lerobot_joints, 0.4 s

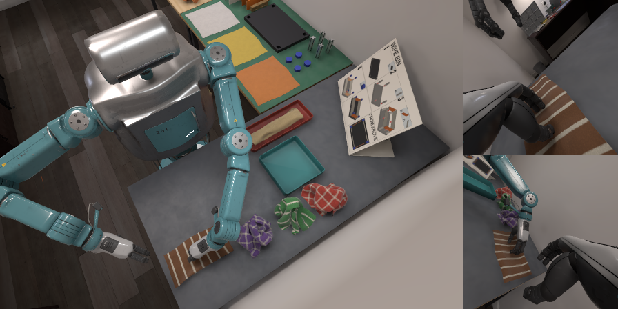R joints 69 86 -63 125 82 -41 5, 474 -297 933, 14 10 -98, 80 57 18, 59, tips 15 10 124, 21 84 125, 4 84 125. L joints 79 -12 -81 31 100 -56 -60, 557 -127 776, 0 -3 -100, 1 100 -3, 39, tips 15 -23 124, 21 -76 125, 4 -78 125. Torso joints 235. Base. Camera 719 -42 1781, -40 19 -90, 52 86 -5
{"right_j1.pos": 69.4, "right_j2.pos": 85.6, "right_j3.pos": -62.6, "right_j4.pos": 124.6, "right_j5.pos": 82.4, "right_j6.pos": -40.9, "right_j7.pos": 4.6, "right_grip.pos": 62, "right_thumb_x.pos": 14.8, "right_thumb_y.pos": 9.7, "right_thumb_z.pos": 124.4, "right_index_x.pos": 21.5, "right_index_y.pos": 84.0, "right_index_z.pos": 125.1, "right_middle_x.pos": 3.8, "right_middle_y.pos": 84.0, "right_middle_z.pos": 125.3, "left_j1.pos": 79.4, "left_j2.pos": -11.9, "left_j3.pos": -80.5, "left_j4.pos": 31.4, "left_j5.pos": 100.5, "left_j6.pos": -55.6, "left_j7.pos": -60.1, "left_grip.pos": 40, "left_thumb_x.pos": 15.4, "left_thumb_y.pos": -23.2, "left_thumb_z.pos": 123.7, "left_index_x.pos": 20.9, "left_index_y.pos": -75.8, "left_index_z.pos": 125.5, "left_middle_x.pos": 4.2, "left_middle_y.pos": -77.9, "left_middle_z.pos": 125.2, "t1.pos": 235.0, "forward.pos": 0.0, "left.pos": 0.0, "turn_left.pos": 0.0}

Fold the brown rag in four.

{"right_j1.pos": 69.4, "right_j2.pos": 85.6, "right_j3.pos": -62.6, "right_j4.pos": 124.5, "right_j5.pos": 82.5, "right_j6.pos": -40.9, "right_j7.pos": 4.6, "right_grip.pos": 62, "right_thumb_x.pos": 14.9, "right_thumb_y.pos": 9.5, "right_thumb_z.pos": 124.4, "right_index_x.pos": 21.5, "right_index_y.pos": 83.5, "right_index_z.pos": 125.1, "right_middle_x.pos": 3.8, "right_middle_y.pos": 84.1, "right_middle_z.pos": 125.3, "left_j1.pos": 79.5, "left_j2.pos": -11.9, "left_j3.pos": -80.5, "left_j4.pos": 31.5, "left_j5.pos": 100.4, "left_j6.pos": -55.7, "left_j7.pos": -59.8, "left_grip.pos": 61, "left_thumb_x.pos": 14.9, "left_thumb_y.pos": -6.1, "left_thumb_z.pos": 124.3, "left_index_x.pos": 20.9, "left_index_y.pos": -79.6, "left_index_z.pos": 125.7, "left_middle_x.pos": 4.2, "left_middle_y.pos": -79.1, "left_middle_z.pos": 125.6, "t1.pos": 234.8, "forward.pos": -0.1, "left.pos": 0.0, "turn_left.pos": 0.0}
